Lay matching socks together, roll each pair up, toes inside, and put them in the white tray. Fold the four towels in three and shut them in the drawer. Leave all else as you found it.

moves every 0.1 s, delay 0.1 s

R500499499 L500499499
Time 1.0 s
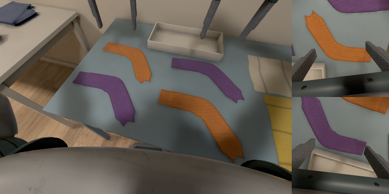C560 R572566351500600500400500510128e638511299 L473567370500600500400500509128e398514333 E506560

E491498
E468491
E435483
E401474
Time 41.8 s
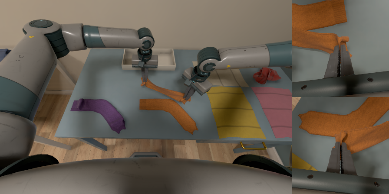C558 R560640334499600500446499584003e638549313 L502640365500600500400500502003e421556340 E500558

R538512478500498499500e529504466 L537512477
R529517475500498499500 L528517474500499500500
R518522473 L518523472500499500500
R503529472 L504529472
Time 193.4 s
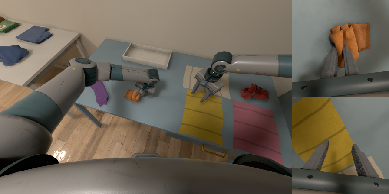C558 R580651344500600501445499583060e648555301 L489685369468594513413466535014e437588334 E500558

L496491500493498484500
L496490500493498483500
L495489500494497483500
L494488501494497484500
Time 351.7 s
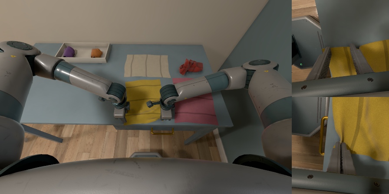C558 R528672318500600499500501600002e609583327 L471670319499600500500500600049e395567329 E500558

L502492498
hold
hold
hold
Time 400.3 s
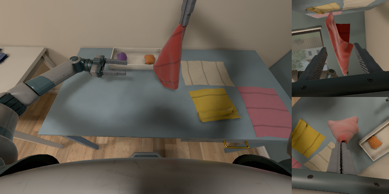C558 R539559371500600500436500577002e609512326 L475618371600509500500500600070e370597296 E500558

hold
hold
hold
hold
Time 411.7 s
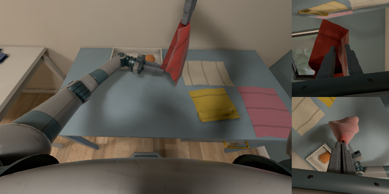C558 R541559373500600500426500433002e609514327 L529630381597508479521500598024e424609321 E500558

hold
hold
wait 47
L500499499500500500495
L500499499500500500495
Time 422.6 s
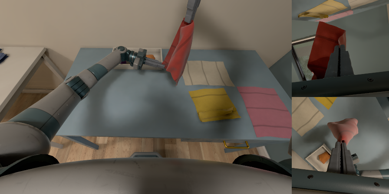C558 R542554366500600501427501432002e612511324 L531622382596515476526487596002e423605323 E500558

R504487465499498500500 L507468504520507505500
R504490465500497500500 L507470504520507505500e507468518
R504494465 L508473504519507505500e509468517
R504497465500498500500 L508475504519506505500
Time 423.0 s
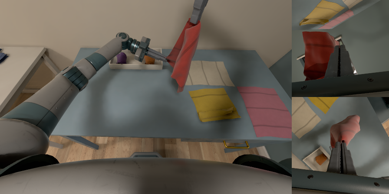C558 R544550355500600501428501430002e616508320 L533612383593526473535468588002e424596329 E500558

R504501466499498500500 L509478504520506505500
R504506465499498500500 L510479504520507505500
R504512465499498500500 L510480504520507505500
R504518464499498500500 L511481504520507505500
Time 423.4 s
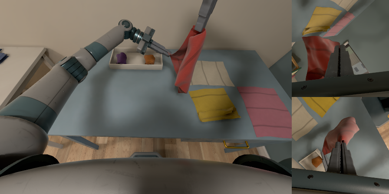C558 R546551344500600501430501429002e621508317 L536605385589538474543451576002e426587333 E500558

R504523464499498500500e515510493 L511482504520506505500
R503526465499498500500e514510493 L511483504520506505500
R502528467500498500500 L511485504519506505500
R502529470500498500500 L510487504519507505500
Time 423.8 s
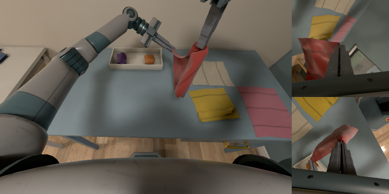C558 R547559333500600501431501427002e626510314 L540600387584549477552439560002e429579337 E500558

R502529475499498500500 L510490504520507505500e512478507
R501530479499498500500 L509493503520506505500
R501532481499498500500 L508494502520506505500
R500535483 L507495502520506505500
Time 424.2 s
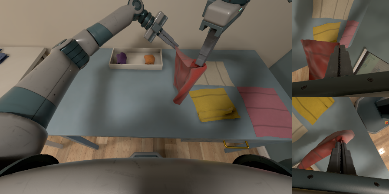C558 R548569325500600500433500426002e630515313 L544597389579558483560431540002e432572339 E500558

R500538484500498500500e506520502 L507495502520507505500
R499540486e506521503 L507496501520507505500
R499541488500498500500e504522504 L507496501520507505500
R499541490 L506497500519506504500
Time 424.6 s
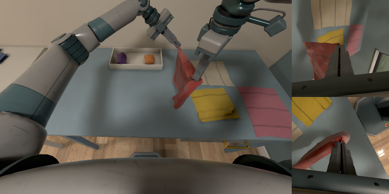C558 R548582320500600500434500425002e632521314 L546596390575566491566428519002e433567340 E500558

R499537492 L504499500516505504500
R499529495500499500500 L502499500513504503500
R498518497
hold
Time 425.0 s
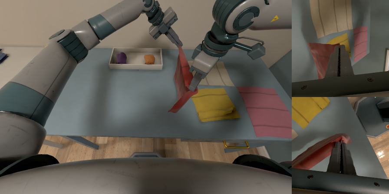C558 R548594319500600500435500424002e632528315 L548596390571570499570429502002e433564341 E500558

hold
hold
hold
hold
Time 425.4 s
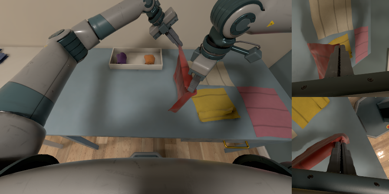C558 R548596318500600500435500424002e632530316 L548596390571571500571429500002e433564341 E500558

hold
R498499499 L498499498501500500500
R497499499
hold
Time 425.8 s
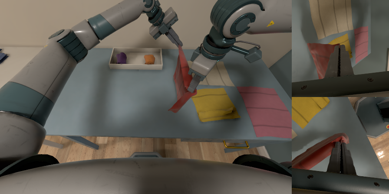C558 R548596318500600500435500424002e632530316 L548596390571571500571429500002e433564341 E500558

hold
hold
hold
hold
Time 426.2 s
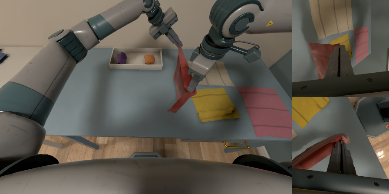C558 R548596319500600500435500424002e632530316 L548596390571571500571429500002e433564341 E500558

L499498499
hold
hold
hold
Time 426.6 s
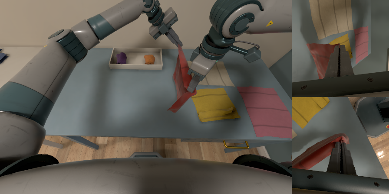C558 R548596319500600500435500424002e632530316 L548595390571571500571429500002e433564341 E500558

hold
hold
hold
hold
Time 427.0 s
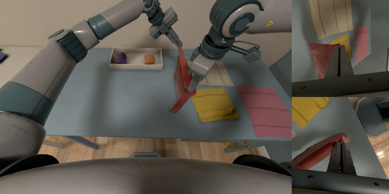C558 R548596319500600500435500424002e632530316 L548595390571571500571429500002e433564341 E500558

hold
hold
hold
hold
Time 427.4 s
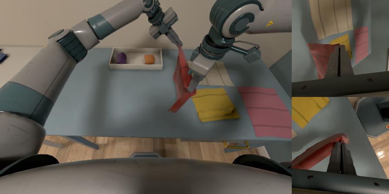C558 R548596319500600500435500424002e632530316 L548595390571571500571429500002e433564341 E500558

hold
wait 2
R497500500501498503500 L497500500
R494502502503496506500 L494502502
R490504504505494510500 L490504506
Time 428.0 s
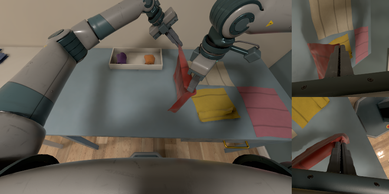C558 R548596319499600501436500423002e632530316 L548596390571571500571429500002e433564341 E500558

R487506506507492513500 L487505508
R485508507508491515500 L485506509
R485508508509490516500 L484507509500500500500
R484507508509490516500e523522478 L484507510e496501499
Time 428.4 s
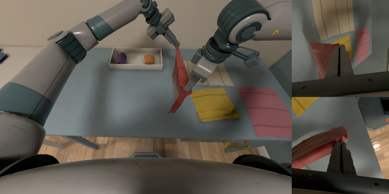C558 R544598321486599506443497418002e638535312 L545597393571571500571429500002e431565340 E500558

R485507508509490516500 L484507510
R484507507509490516500 L484506509
R485507507509491516500 L484506509
R484506507509491516500 L484506509
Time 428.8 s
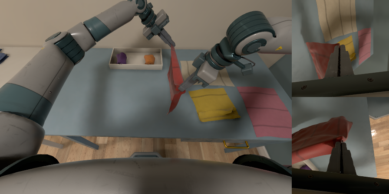C558 R539601324467594513453496412002e645543305 L540600397571571500571429500002e429566340 E500558

R485506507509490516500 L484507509
R484506507509490516500 L484507509
R485506506509490516500e514518476 L484507509
R486505505507492514500e512496482 L486506508
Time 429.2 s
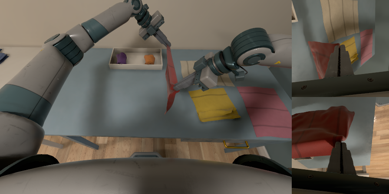C558 R534603327449584517464497407002e651551297 L535603400571571500571429500002e427568339 E500558

R490503504506494511500e508475488 L489504506500500500500e502502500
R494501502504496507500e504472494 L493501503e504501501
R497499500502498503500 Le504500501
L498499500500500500500
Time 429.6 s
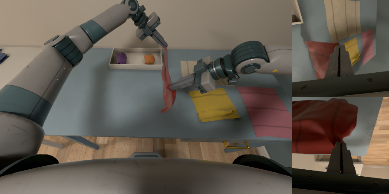C558 R531605329436575519472500404002e654547292 L531605402571571500571429500002e427568339 E500558

hold
hold
R499500498
hold
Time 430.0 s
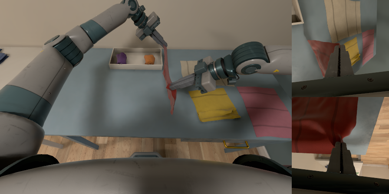C558 R531605329436574519472500404002e655545291 L531605403571571500571429500002e427568339 E500558

hold
hold
hold
hold
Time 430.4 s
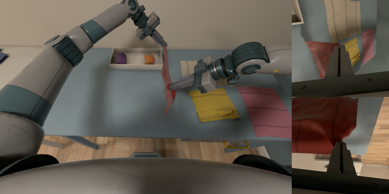C558 R531605329436574519472500404002e655545291 L531605403571571500571429500002e427568339 E500558

hold
hold
hold
hold
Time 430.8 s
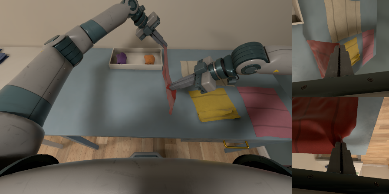C558 R531605329436574519472500404002e655545291 L531605403571571500571429500002e427568339 E500558

hold
hold
hold
hold
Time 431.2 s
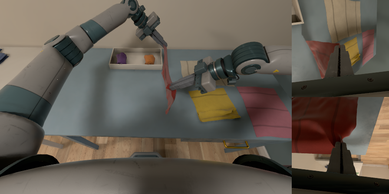C558 R531605329436574519472500404002e655545291 L531605403571571500571429500002e427568339 E500558

hold
hold
hold
hold
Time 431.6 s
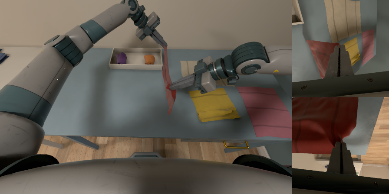C558 R531605329436574519472500404002e655545291 L531605403571571500571429500002e427568339 E500558

hold
hold
hold
hold
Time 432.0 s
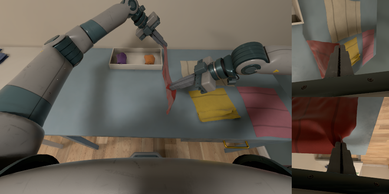C558 R531605329436574519472500404002e655545291 L531605403571571500571429500002e427568339 E500558

hold
hold
hold
hold
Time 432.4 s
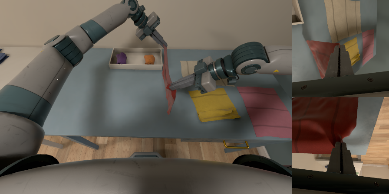C558 R531605329436574519472500404002e655545291 L531605403571571500571429500002e427568339 E500558

hold
hold
hold
hold
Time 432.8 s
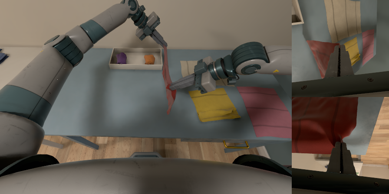C558 R531605329436574519472500404002e655545291 L531605403571571500571429500002e427568339 E500558

R495505499 L496504498
R491511500 L491510498
R483520501499499498500 L483519498
R476524502499498497500 L476524498
R469526501498497494500 L470526498
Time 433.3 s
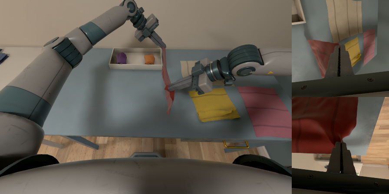C558 R529608329436575518472500404002e652547295 L529608403571571500571429500002e425570339 E500558

R466524501498496492500 L466524499
R465523499498495490500e455503551 L466523498500499500500e479513492
R466524499498495489500e451501550 L466523499500498501500e479510492
R467525498498496489500e449501547 L467525499500497501500
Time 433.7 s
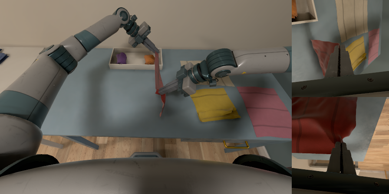C558 R518617329441580514477499403002e641550309 L519617402571571500571429500002e418576335 E500558

R468525499499496488500 L467526499500497501500
R468526499499496489500 L468526499500496501500
R468526499499496489500 L468526499500496501500
R468526499499496490500 L469526499500496501500
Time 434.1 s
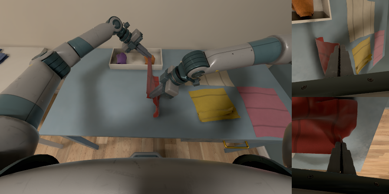C558 R508626329452587509481500402002e623551325 L508626402570571502571430503002e410580332 E500558

R469526499499496490500 L469526498500496501500
R470527498498496491500 L470527498500497501500
R470527498498497491500 L470527499500497502500
R470527499499497491500 L470527499500497502500
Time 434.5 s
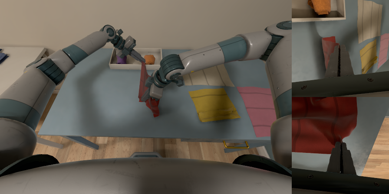C558 R498635329462592505486500401002e605554334 L498635402569572506572431506002e404585327 E500558

R470526499499497490500 L470526499500496501500e486510490
R470527499499496490500 L470526499500496501500
R470526499499496491500 L470526499500496501500
R470527499500496491500 L470526499500496501500
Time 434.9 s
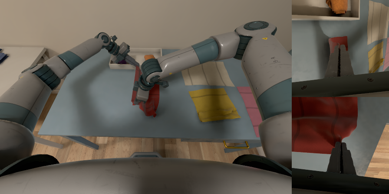C558 R488644329472596502490499401002e587557340 L488644402568573508573432509002e398588323 E500558

R471526499500497492500 L471526499500496501500
R471527498500497491500 L471525499501496501500
R471527499500497492500 L472526499501496501500
R471527499500497492500 L472525499500496501500
